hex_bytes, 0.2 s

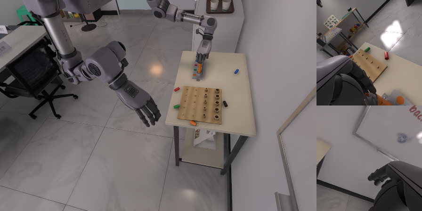R -104 492 384, 0 100 0, 87 0 -49, 96, tips 15 -12 123, 26 105 124, 5 106 125, -16 106 122, -40 102 103. L 212 714 954, 1 100 0, 48 -1 88, 5, tips 15 -37 124, 21 -57 125, 5 -57 125, -12 -42 56, -28 -40 51. Base. Camera 849, -8 77 63, 100 10 0

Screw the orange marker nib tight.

8008008008008008000008008008008008008008008008008008008008008008007FB80D8027F8807D71FFF800800800800800800800800800800800800800800800800800800
